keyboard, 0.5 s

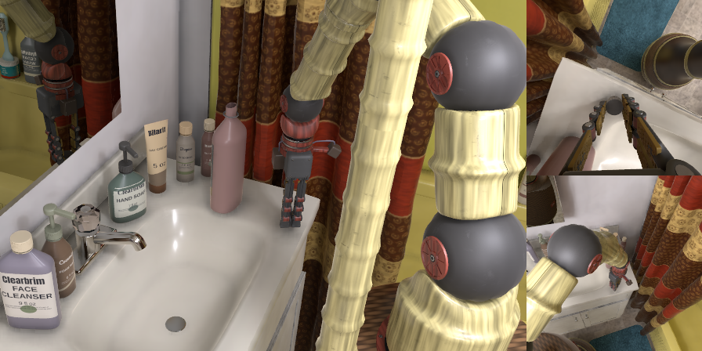R 121 859 1128, 0 100 0, 15 0 -99, 31. Camera 901, 4 56 83, 100 -8 0

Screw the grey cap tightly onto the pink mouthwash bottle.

> a5 r107 w2 i1 q13 x11
